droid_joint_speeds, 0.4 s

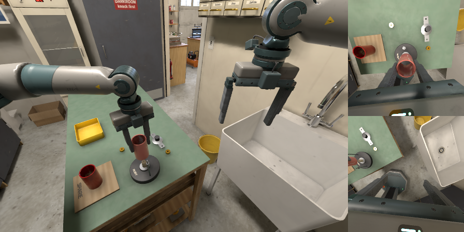R joints 120 42 -92 115 -62 97 -105, 488 -188 1180, 0 0 -100, 0 -100 0, 128. L joints 105 41 -96 123 -78 87 121, 491 164 1035, 1 -1 -100, 63 -78 1, 57. Torso joints 701. Base. Camera 143 6 1441, 80 6 -60, 7 -100 0

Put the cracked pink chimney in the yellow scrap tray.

[0.00, 0.00, 0.00, 0.00, 0.00, 0.00, 0.00, 0.00, 0.05, 0.25, 0.06, -0.27, 0.06, 0.20, -0.48, 0.59, 0.000, 0.000, 0.000, 0.000]
